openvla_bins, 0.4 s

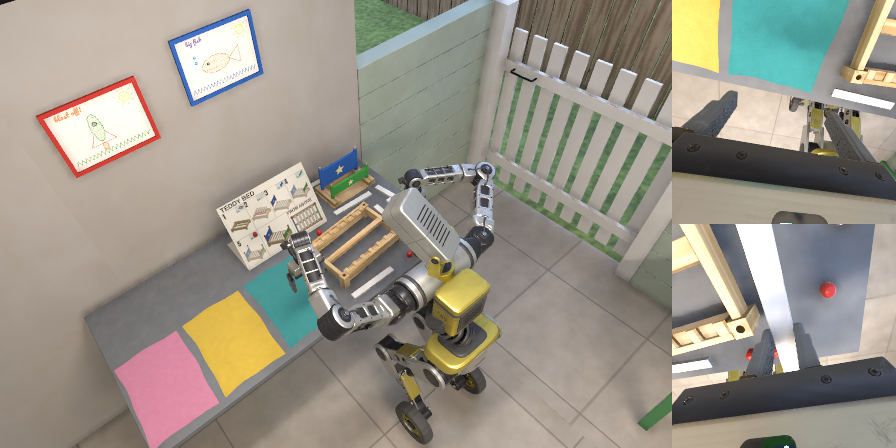R 319 -39 2001, 7 66 74, 76 -52 39, 25. L -97 194 1655, 7 66 75, 78 -50 37, 110. Base. Camera 1606, -7 -66 -75

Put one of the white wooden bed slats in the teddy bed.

70 137 123 128 123 122 45 128 128 128 128 128 128 255 128 128 128
